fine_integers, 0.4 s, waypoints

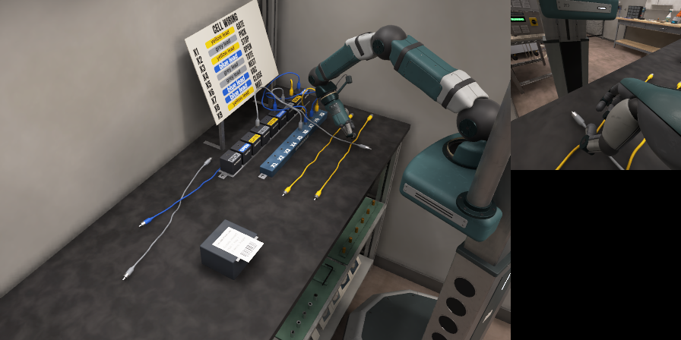R 493 -68 54, -38 -45 -81, -72 69 -5, 16, tips 17 25 106, 17 69 108, 6 43 74. Base. Camera -352 1096 1027, 59 -50 -63, -64 -77 0
49256,-6793,5414,9886,-23586,3826,1639,1725,2483,10648,1710,6914,10761,593,4328,7419,0,0,0

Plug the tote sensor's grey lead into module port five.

45130,-8604,2,9890,-23614,3113,1694,1646,2440,10650,1661,6954,10751,593,4373,7375,-4,0,1
